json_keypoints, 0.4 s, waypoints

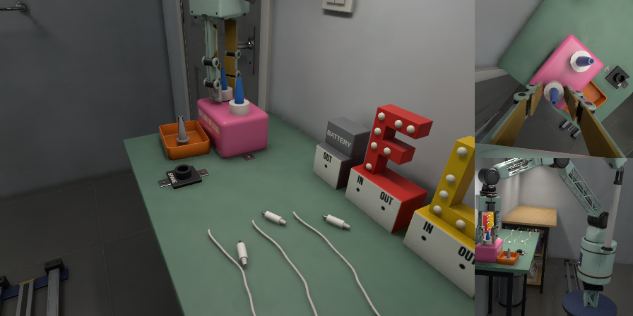R 754 618 127, 0 0 -100, -84 -54 0, 54. Camera 469 -69 369, 36 78 -51, 90 -43 -1
{"arm": {"points": [753.5, 617.9, 246.8, 784.9, 638.0, 126.8, 722.4, 597.6, 126.8]}}

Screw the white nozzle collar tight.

{"arm": {"points": [753.8, 618.0, 247.1, 766.2, 653.0, 127.0, 741.5, 582.7, 127.1]}}
